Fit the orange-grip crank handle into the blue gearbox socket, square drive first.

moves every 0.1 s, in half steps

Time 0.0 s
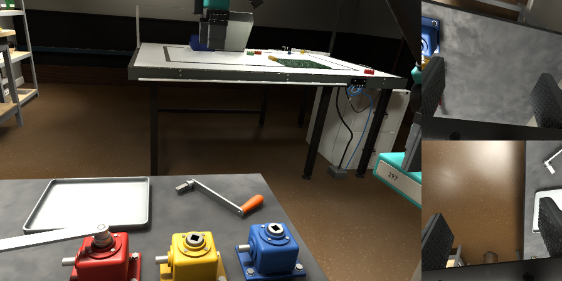C523 R499516435501600500522500402094 L558530305500600499522500402094

hold
R501510488500506500500
R501524468500514498500
R499544446500524496500
R498564430500534496500
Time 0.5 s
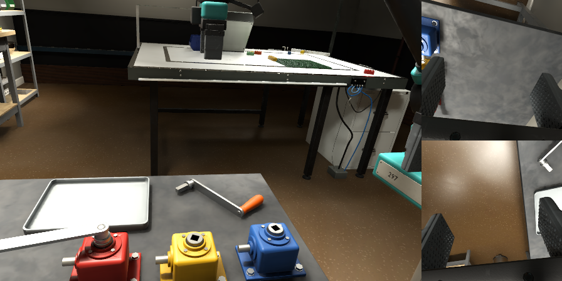C523 R499523427502600500509500400094 L558530305500600499522499402094

R499580418500540496500
R501588414499544494500
R501596418499544494500
R501602420498544496500
R500604426496546496500
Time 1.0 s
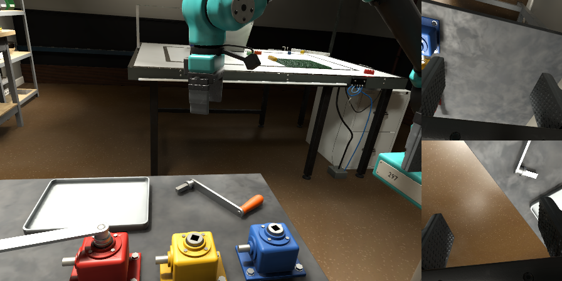C523 R500548405507600498468500405094 L558530305500600499522499402094

R500610432497548494500
R499610442497548494500
R500604454496548496500
R501590470496540498500
R501568484496524498500
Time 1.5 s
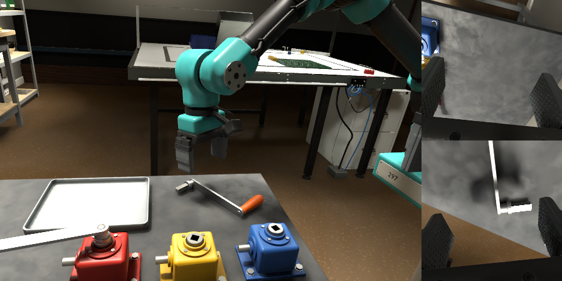C523 R500575392510599492433500426094 L558530305500600499522499402094

R501540494496510498500
hold
hold
hold
R500500500
R500504498500500500460
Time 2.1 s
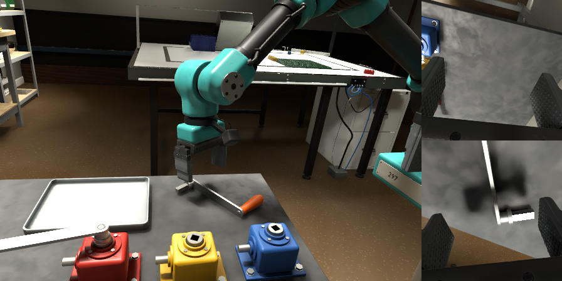C523 R500579392510599490431500428094 L558530305500600499522500402094

R505516490500500500460
R507530485500500500460
R507540487502500500460
R505544492502502500460
R502534496500502500460
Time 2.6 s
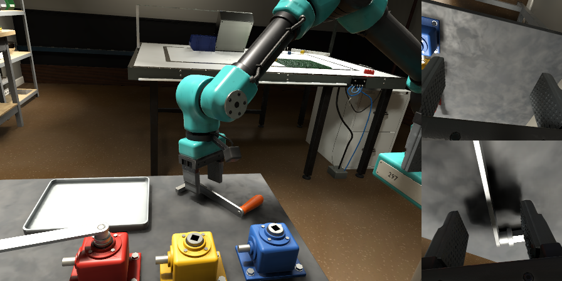C523 R501587389510599491431501428055 L558530305500600499522500402094

R500520498500500500467
hold
R500504500
R500500500498500502472
hold
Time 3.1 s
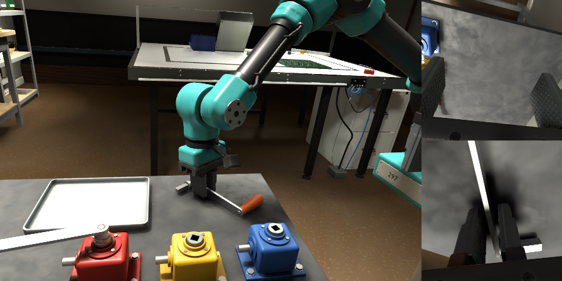C523 R501590389510599490431500428013 L558530305500600499522500402094

R500500500500500500500
hold
hold
R500500500
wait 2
R500488498498506498500
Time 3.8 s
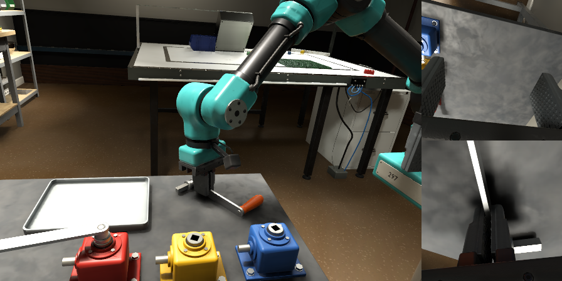C523 R501590389510599490430500428005 L558530305500600499522500402094

R501474494494516495500
R503464488489530491500
R508462483485540483500
R512460477482548476500
R513460469480550474500
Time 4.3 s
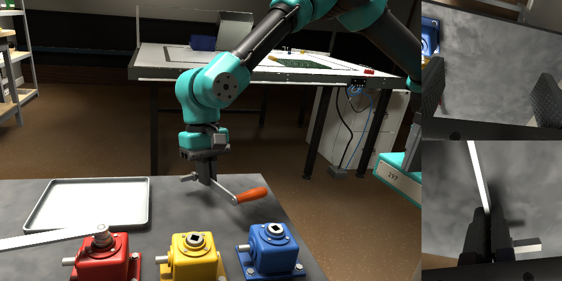C523 R503580384518595474410505456005 L558530305500600499522500402094

R515460463480548470500
R518462457479546466500
R520462454479546464500
R522464450479544462500
R523464448477540460500
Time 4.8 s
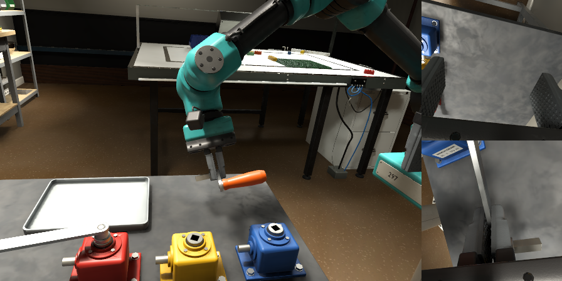C523 R509570371529580448405531494005 L558530305500600499522500402094

R523466446478538456500
R523468444478534454500
R523472444478532452500
R523474446480530450500
R522476450480528448500
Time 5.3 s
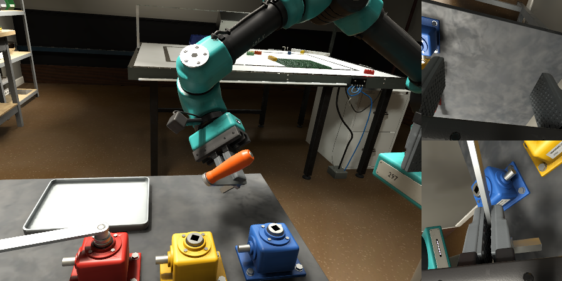C523 R514563358539556427425565510005 L558530305500600499522499402094

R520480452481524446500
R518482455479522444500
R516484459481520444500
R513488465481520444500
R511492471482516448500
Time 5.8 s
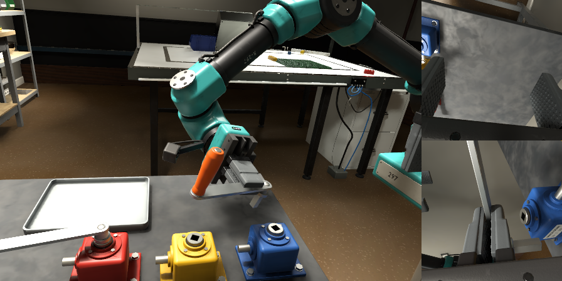C523 R519558345541518411474596507005 L558530305500600499522500402094

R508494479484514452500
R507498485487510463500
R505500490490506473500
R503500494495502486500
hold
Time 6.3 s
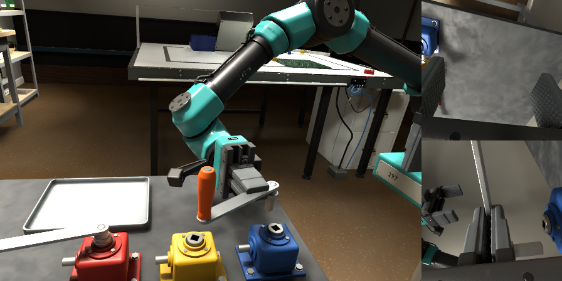C523 R520558342538500407501600500005 L558530305500600499522500402094

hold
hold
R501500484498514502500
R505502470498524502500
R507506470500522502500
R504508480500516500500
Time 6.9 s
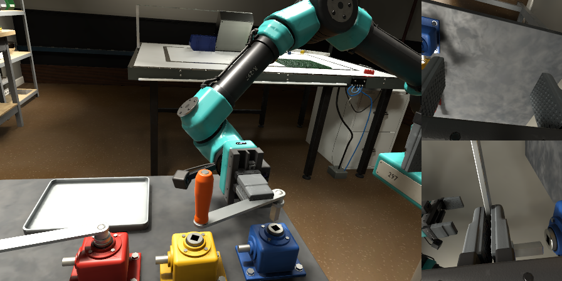C523 R521558337526500403499600500005 L558530305500600499522500402094

R503504490500510500500
hold
R500500500
hold
hold
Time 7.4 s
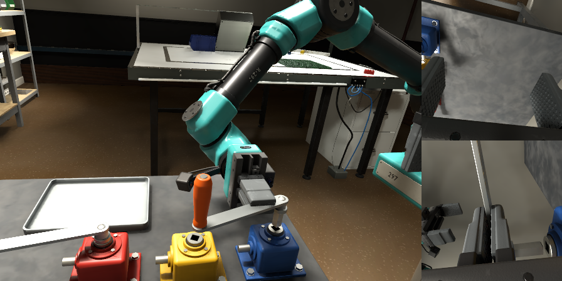C523 R521559336522500402500600500005 L558530305500600499522500402094

R500502500
R500508500
R500512500
R500512500
R500508500
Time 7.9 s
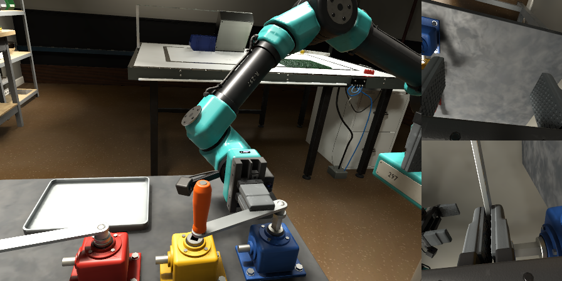C523 R521562336522500402500600500005 L558530305500600499522500402094

hold
hold
hold
R500516500
R500530500
R500532500
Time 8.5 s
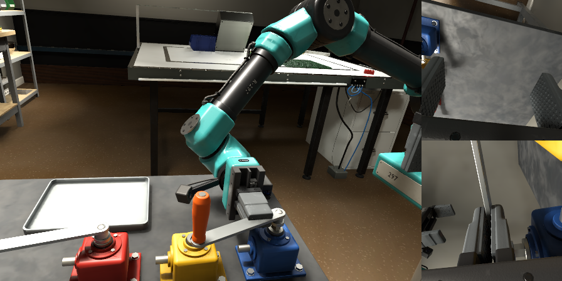C523 R521565336522500402500600500005 L558530305500600499522500402094

R500522500
R500514500500500500500
hold
hold
R500504500500500502512
hold
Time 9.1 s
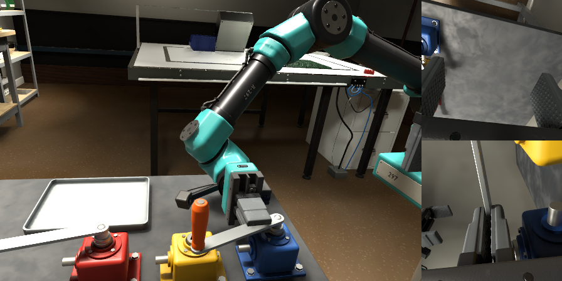C523 R521568336522500402500600500008 L558530305500600499522500402094

hold
hold
R499498510
R493496530
R488492549
